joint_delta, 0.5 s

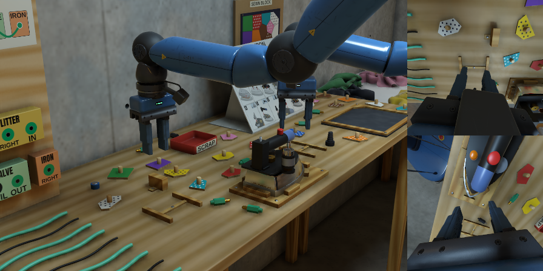R joints -32 23 79 0 -102 78, 500 46 139, 0 0 -100, 72 69 0, 55. L joints 22 34 62 0 -96 -22, 595 419 142, 0 0 -100, 0 -100 0, 33. Torso joints 845. Base. Camera -305 1007 536, 73 -60 -33, -64 -77 -2

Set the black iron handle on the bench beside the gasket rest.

R377591397501514856500 B500500500
